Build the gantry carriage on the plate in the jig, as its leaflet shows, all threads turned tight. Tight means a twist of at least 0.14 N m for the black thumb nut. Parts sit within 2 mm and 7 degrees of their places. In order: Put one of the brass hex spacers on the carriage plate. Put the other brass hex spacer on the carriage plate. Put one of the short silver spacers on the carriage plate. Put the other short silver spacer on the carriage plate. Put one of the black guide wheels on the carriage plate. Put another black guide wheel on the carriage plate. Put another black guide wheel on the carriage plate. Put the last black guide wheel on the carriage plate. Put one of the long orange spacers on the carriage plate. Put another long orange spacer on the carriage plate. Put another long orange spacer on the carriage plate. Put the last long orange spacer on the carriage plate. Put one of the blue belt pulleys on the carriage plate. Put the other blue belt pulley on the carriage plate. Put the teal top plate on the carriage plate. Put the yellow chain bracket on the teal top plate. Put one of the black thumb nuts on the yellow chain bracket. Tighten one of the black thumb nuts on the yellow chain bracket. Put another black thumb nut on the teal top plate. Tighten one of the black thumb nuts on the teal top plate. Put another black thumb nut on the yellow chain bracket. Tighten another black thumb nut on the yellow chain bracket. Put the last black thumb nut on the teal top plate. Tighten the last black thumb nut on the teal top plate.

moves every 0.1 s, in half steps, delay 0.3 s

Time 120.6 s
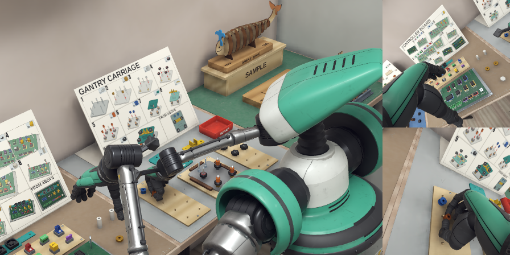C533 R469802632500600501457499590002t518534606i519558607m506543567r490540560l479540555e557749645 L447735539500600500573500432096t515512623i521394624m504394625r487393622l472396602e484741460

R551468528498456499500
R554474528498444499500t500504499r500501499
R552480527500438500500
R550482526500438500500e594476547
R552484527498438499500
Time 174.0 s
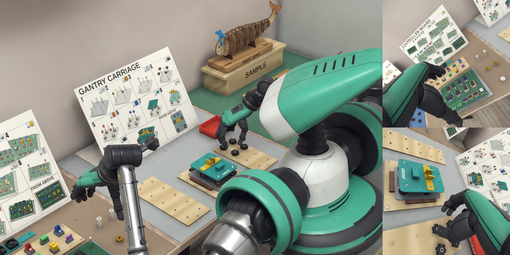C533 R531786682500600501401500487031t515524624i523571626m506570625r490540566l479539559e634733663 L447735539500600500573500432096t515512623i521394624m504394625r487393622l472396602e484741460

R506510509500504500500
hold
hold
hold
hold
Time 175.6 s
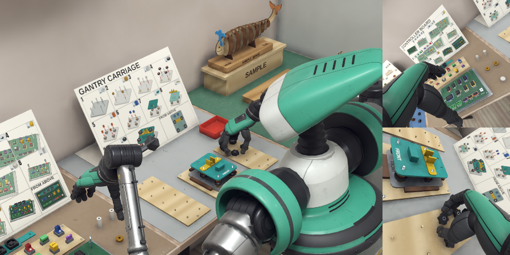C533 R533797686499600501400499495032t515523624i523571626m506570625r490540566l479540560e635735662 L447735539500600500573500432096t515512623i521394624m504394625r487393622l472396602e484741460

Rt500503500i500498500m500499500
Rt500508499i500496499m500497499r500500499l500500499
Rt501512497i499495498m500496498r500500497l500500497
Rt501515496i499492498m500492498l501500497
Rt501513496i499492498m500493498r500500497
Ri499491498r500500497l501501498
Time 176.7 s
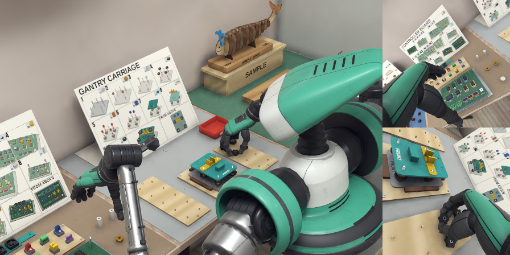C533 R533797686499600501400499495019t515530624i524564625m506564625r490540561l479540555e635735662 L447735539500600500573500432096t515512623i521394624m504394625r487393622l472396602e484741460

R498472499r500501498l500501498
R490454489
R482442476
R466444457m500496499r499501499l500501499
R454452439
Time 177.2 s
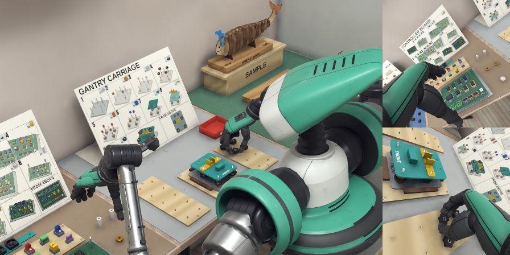C533 R533794686499600501400499495019t515530624i524564625m506564625r490541558l479540552e636734662 L447735539500600500573500432096t515512623i521394624m504394625r487393622l472396602e484741460

R444462428e464494515
R439470425r500502499e453496517
R439478422e447506516
R440488423
R448498430
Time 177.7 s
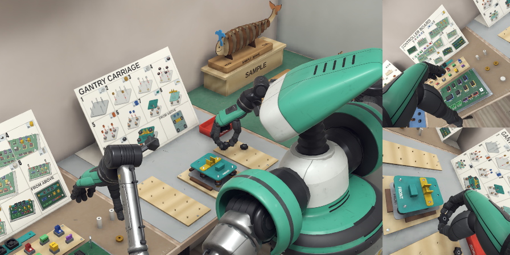C533 R523781673499600501400499495019t515530624i524565625m506564625r490542556l478542551e631733664 L447735539500600500573500432096t515512623i521394624m504394625r487393622l472396602e484741460

R456510443
R472520463
R486524481
R495516492
hold
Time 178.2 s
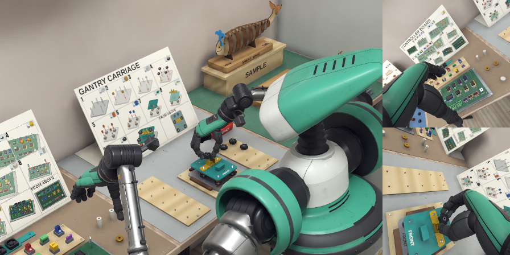C533 R508779653500600501400500495019t515530624i524565625m506564625r490543555l478542551e616736667 L447735539500600500573500432096t515512623i521394624m504394625r487393622l472396602e484741460

hold
hold
R500504500
R500508500
R500508500
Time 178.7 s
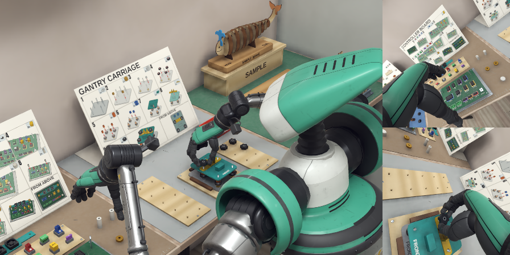C533 R506782651499600501400499495019t515530624i524565625m506564625r490543555l478542551e614737667 L447735539500600500573500432096t515512623i521394624m504394625r487393622l472396602e484741460

R500508500500506500500
R500506500500534500500
R501502498500564500500
R501500498500578500500
R500500500500582500500t502512497i499493498m500495498e461508501
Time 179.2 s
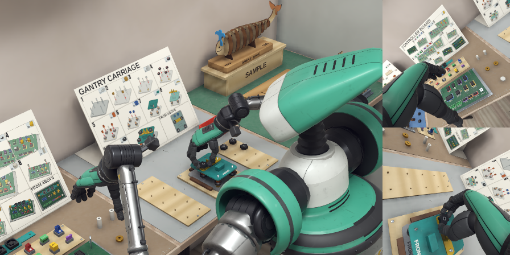C533 R506784651500600501400500500019t515530624i524564625m506564625r490543555l478542551e614738667 L447735539500600500573500432096t515512623i521394624m504394625r487393622l472396602e484741460

R500502500500582500500t502513496m500494498
R500500500500582500500t503514496
R498500499501582498500i499493498
R498500499501576498500e426512490
R500500500501548498500
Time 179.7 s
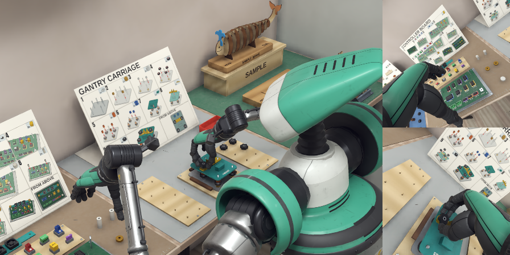C533 R506785650499600500425499566019t515530624i524564625m506564625r490543555l478542551e606740667 L447735538500600500573500432096t515512623i521394624m504394625r487393622l472396602e484741460

hold
hold
R500500500500500500500t502509498i499495499m500496499
hold
hold
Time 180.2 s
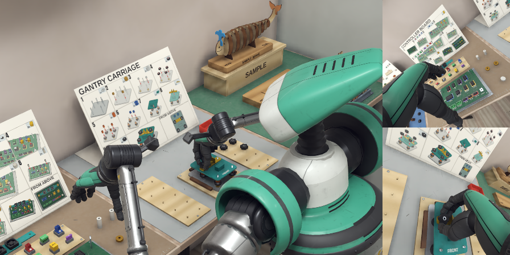C533 R506785650500600501461499592019t515530624i524564625m506564625r490543555l478542551e593743665 L447735538500600500573500432096t515512623i521394624m504394625r487393622l472396602e484741460

Rt501507498i499496499m500497499
Rt500503500i500499500m500499500
Rt500499500i500501500m500501500
Rt500499500i500501500
Rt500498500i500502500m500502500
Rt500498500i500503500m500503500
Rt500497500i500503500m500503500
Rr500499502l500499501
Rr500496504l501497503
Rr500499505l500499504
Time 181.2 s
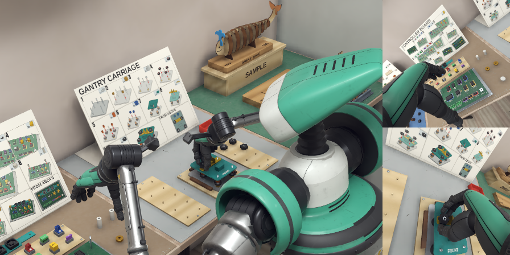C533 R506785650500600501461499592026t515527625i524568626m507567625r490543555l478542551e593743665 L447735539500600500573500432096t515512623i521394624m504394625r487393622l472396602e484741460

R500498500r500499503l501499503
R500486500r500501505l501500505
R500476500500494500500t500504500i500495500m500497500r500499506l501499505
R500480500498456499500t500509500i500490500m500491500
R503490499498414499500t500505500i500495500m500496500
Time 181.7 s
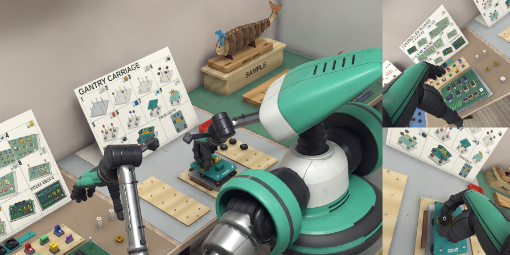C533 R506784650500600501461499592029t515525625i524569626m507568625r490541561l478540555e593743665 L447735539500600500573500432096t515512623i521394624m504394625r487393622l472396602e484741460

R504496501500396500500t501510497i499495498m500495498r500500499l500500499e592478510
R504498501499392502500t500502500i500496500m500497500r500500501l500500501
R502498501499396502500t500502500i500495500m500496500r500500501l500500501
R501500503499400502500t500500501m500497501r500500501l500500501
R499500504499402502500i499497499m500499499
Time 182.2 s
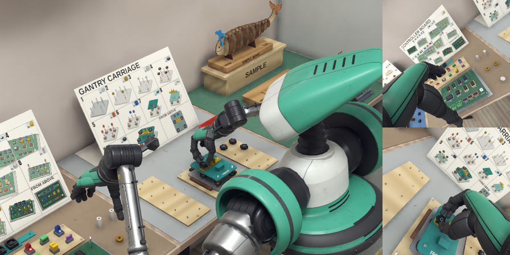C533 R506781650501600501415500552011t515535623i524560625m507561624r490540565l479539559e605739667 L447735539500600500573500432096t515512623i521394624m504394625r487393622l472396602e484741460

R499500504499402502500t501513496i498493498m499494498r500500497l500501498
R499498502499400502500t500502500i500499500m500499500r500500499l500500499
R499498502497396501500t501508498i500497499m500496499r500500498l501500498
R497500501498392499500t499496502i501503501m500502501r500500501l501500501e420508498
R497500501500390500500
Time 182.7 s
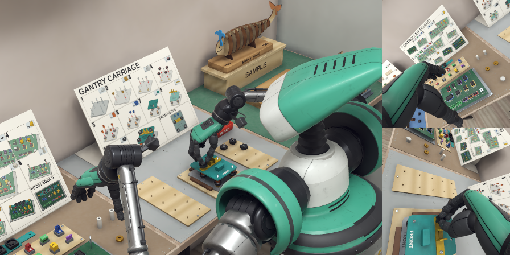C533 R507781651500600501407501462000t516541623i523553624m506555624r490540565l478539559e612738667 L447735539500600500573500432096t515512623i521394624m504394625r487393622l472396602e484741460

R497498501500392500500
R498500499500392500500
R498500499500392500500t500499500i500501500e397484471
R498500499501392498500e404468468
R498498499503420499500e432466477
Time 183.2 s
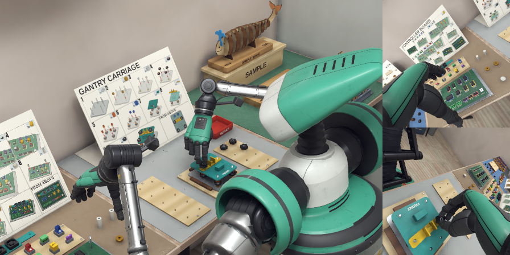C533 R506781651499600500481500402003t515538624i524556625m506557625r490540566l479539560e591740666 L447735539500600500573500432096t515512623i521394624m504394625r487393622l472396602e484741460

R500500500503464499500
hold
R502500501501498498500
hold
R500500500
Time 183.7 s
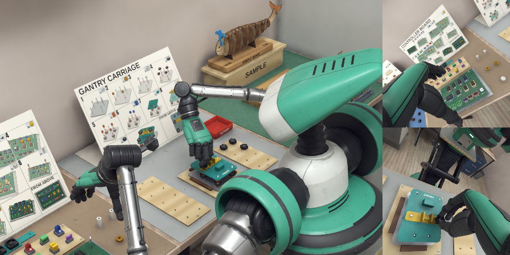C533 R505781651499600500546500411005t515537624i524557625m506557625r490540566l479539560e572735660 L447735538500600500573500432096t515512623i521394624m504394625r487393622l472396602e484741460

R500506500
R502514501
R502514501500532500500
R501512503503578499500e566514526
R501512503502608501500e596514536
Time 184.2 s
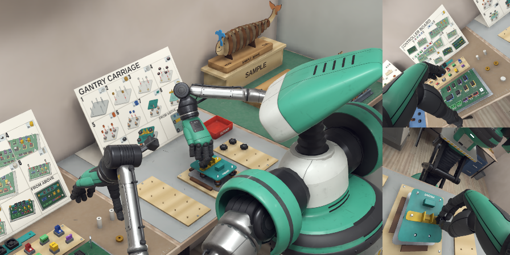C533 R505782651499600500547500412005t515537624i524556625m506557625r490540566l479539560e572735659 L447735538500600500573500432096t515512623i521394624m504394625r487393622l472396602e484741460

R502512504500618500500e612512533
R502512504500618500500i500502501e615508525
R502512504500618500500e612498515
R502512504499614502500i500503501m501499501e597492508
R503512502499606502500e577486502
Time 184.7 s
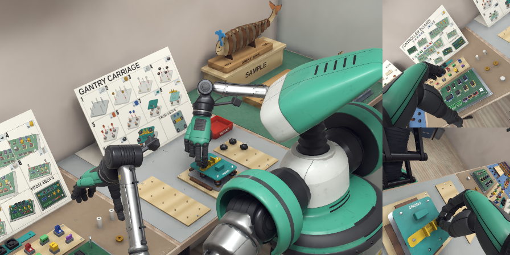C533 R506782651500600501468501405004t515537624i523555625m506557625r490540566l479539560e589737666 L447735538500600500573500432096t515512623i521394624m504394625r487393622l472396602e484741460

R503512502500598500500i501503501
R502512501500594500500m500501501
R503512499500592500500i501503502
R503512499498594499500
R503514499498598499500i501505502
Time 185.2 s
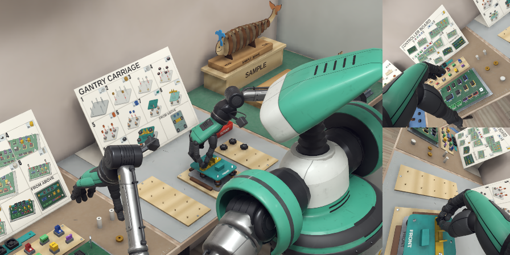C533 R506781651500600501404500474004t515537624i524555625m507555625r490540566l479539560e611734668 L447735538500600500573500432096t515512623i521394624m504394625r487393622l472396602e484741460

R501514498499604497500
R500514500499612497500
R500514500499616497500
R500514500499618497500i501506501
R498514499499618497500m499501501e388510475
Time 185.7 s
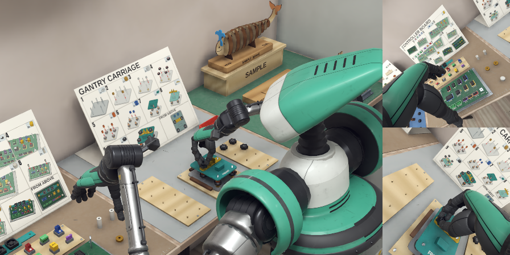C533 R506781650499600500420499560004t515537624i524555626m507556625r490540566l479539560e608735668 L447735538500600500573500432096t515512623i521394624m504394625r487393622l472396602e484741460

R499514497499618497500e393472473
R499514497499618497500m500502501e401428472
R500514500499618497500i501506502e412412467
R500510500499600497500e434430466
R500500500498556499500e470458480
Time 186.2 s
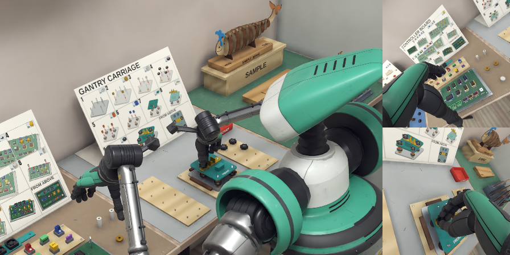C533 R506782650499600500516500599004t515537624i523556625m506556625r490540566l479539560e581736663 L447735538500600500573500432096t515512623i521394624m504394625r487393622l472396602e484741460

R502494501500500500500e501456496
R503496502500440500500e528438509
R504498501498400499500i500500499m500499500
R506498499498386499500i500496499m500499499e577462531
R503498499500384500500
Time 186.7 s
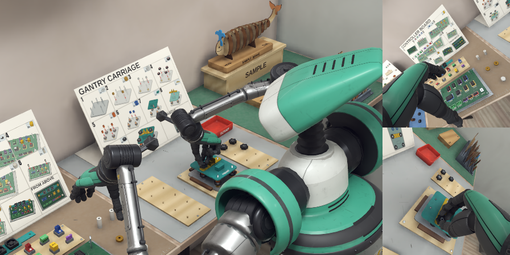C533 R505781650499600500558500581007t515537624i524561627m506558626r490540566l479539560e567718657 L447735539500600500573500432096t515512623i521394624m504394625r487393622l472396602e484741460

R502498501500384500500
R502498501500384500500i499498499e608500528
R504500501497384501500
R502498501497390501500e599510512
R501498503499402502500
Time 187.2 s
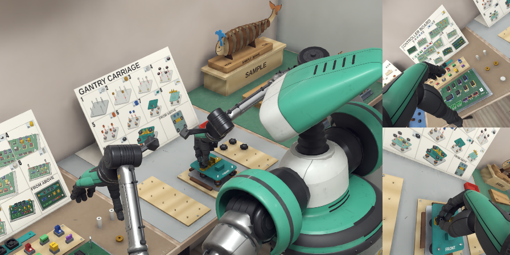C533 R506781650501600500457500590005t515537624i524557626m506557625r490540566l479539560e587710665 L447735539500600500573500432096t515512623i521394624m504394625r487393622l472396602e484741460

R501498503499414502500
R499500504499420502500e531504501
R498500506499424502500
R498498506499428502500
R498498503497426501500
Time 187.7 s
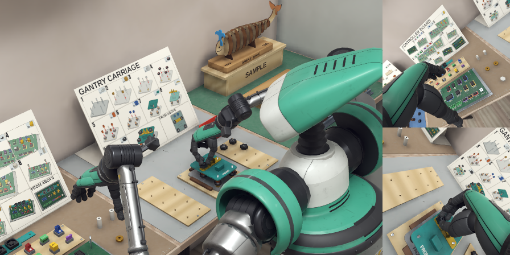C533 R507781650501600501402501518004t515537624i523556625m506557625r490540566l479539560e609712668 L447735538500600500573500432096t515512623i521394624m504394625r487393622l472396602e484741460

R499500502498422499500
R499500502500418500500
R499500502500408500500
R497500501500396500500
R497500501500386500500e402520489
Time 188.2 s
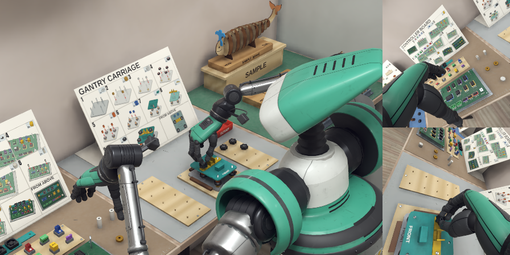C533 R506781651500600501413500450004t515537624i523556625m506557625r490540566l479539560e609717668 L447735539500600500573500432096t515512623i521394624m504394625r487393622l472396602e484741460

R497500501500384500500
R497500498500384500500e386506469
R497502498501382498500
R498500499501408498500
R500500500501456498500
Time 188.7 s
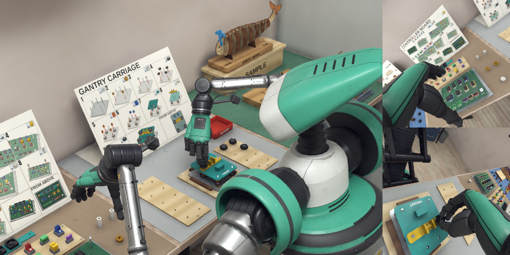C533 R506781651499600500495500400004t515537624i523556625m506557625r490540566l479539560e588724666 L447735539500600500573500432096t515512623i521394624m504394625r487393622l472396602e484741460

hold
hold
hold
R500508500503500499500
R500516500503508499500e503498502
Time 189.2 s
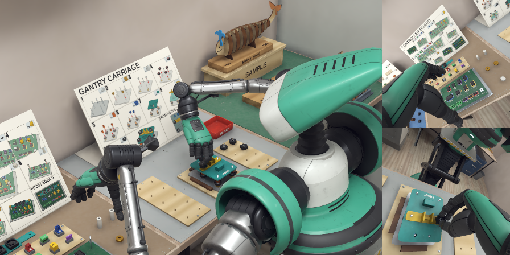C533 R505781651499600500546500411004t515537624i523556625m506557625r490540566l479539560e572725660 L447735539500600500573500432096t515512623i521394624m504394625r487393622l472396602e484741460

R502514501501548498500e534498517
R502512504500592500500e575502535
R502512504500612500500i501502501m500501501e602502538
R502512504500618500500i501503502e611498532
R502512504502618501500e615490522
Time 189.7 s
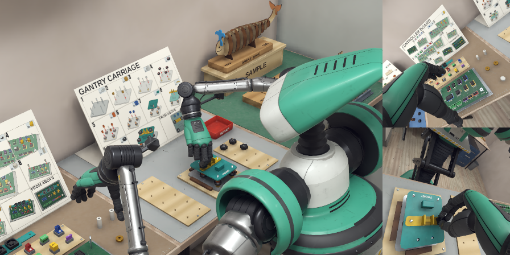C533 R506782651500600501524501403003t515537624i523554624m506556624r490540566l479539560e574724662 L447735538500600500573500432096t515512623i521394624m504394625r487393622l472396602e484741460

R502512504502616501500i501504502m500501502e599482512
R503512502500604500500e579472504
R503514502499592502500i500505501e559466498
R503514502499584502500m500501501e541466496
R503514502498580499500i500506502e520464494
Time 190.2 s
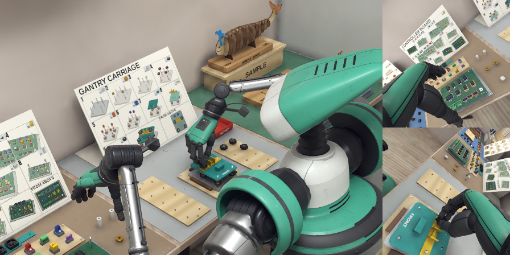C533 R506781651500600501427501432003t515537624i524554625m506556625r490540566l479539560e601721669 L447735538500600500573500432096t515512623i521394624m504394625r487393622l472396602e484741460

R503514499498576499500i501505502e511488498 Le500502500
R503514499499574497500e502512501
R503514499499580497500i501506502m501503501e492520505
R502514501500584500500e470512502
R500514500500592500500e451500502
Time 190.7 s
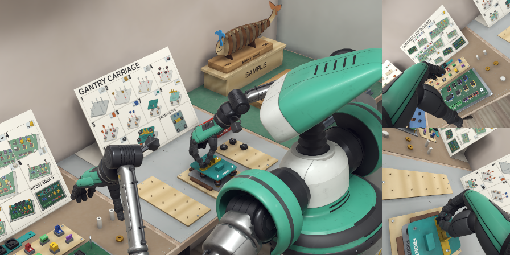C533 R506781651499600500400499500003t515537624i523555625m506556625r490540566l479539560e611713668 L447735538500600500573500432096t515512623i521394624m504394625r487393622l472396602e484741460

R500514500499604497500e418500497
R500514500499614497500i501507502m500502501e397498490
R499514502499618497500e388502482
R499514502499618497500e390508474
R500514500499618497500i502508502e398518470
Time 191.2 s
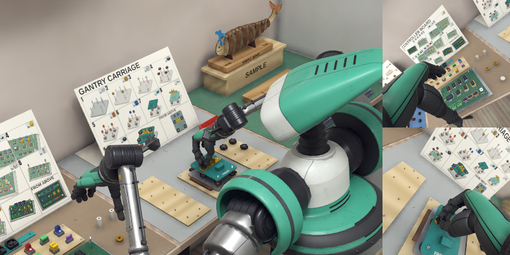C533 R506782650499600500435500576004t515537624i523555625m507556625r490540566l479539560e601714668 L447735538500600500573500432096t515512623i521394624m504394625r487393622l472396602e484741460

R500514500499618497500e404504461
R499514502499618497500i502509502m500502501e416492457
R499510502501600498500e439498465
R502500501500554500500
R503496502500500500500i502508502
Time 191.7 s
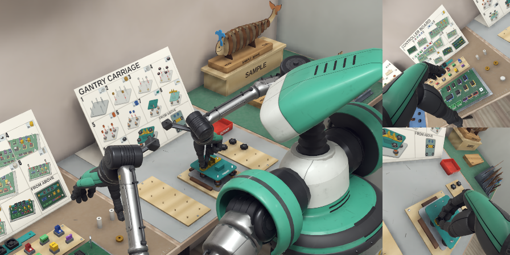C533 R506782650499600500537501593004t515537624i523555625m507557625r490540566l479539560e574715661 L447735538500600500573500432096t515512623i521394624m504394625r487393622l472396602e484741460

R503496502500442500500
R503496499500400500500i499497499m500498500e557468525
R506498499498386499500i499494498m500498499
R503498499498384499500i499494498e588482533
R502500501500384500500e600486529
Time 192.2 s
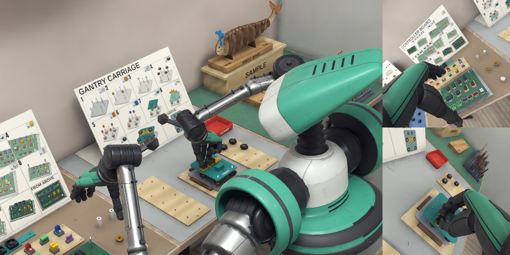C533 R505781650499600500541500591009t515537624i525564627m506558626r490540566l479539560e569713658 L447735539500600500573500432096t515512623i521394624m504394625r487393622l472396602e484741460

R503500502500384500500
R502496501499384502500
R504502501497390501500e596516514
R503500502499402502500
R499498504499412502500
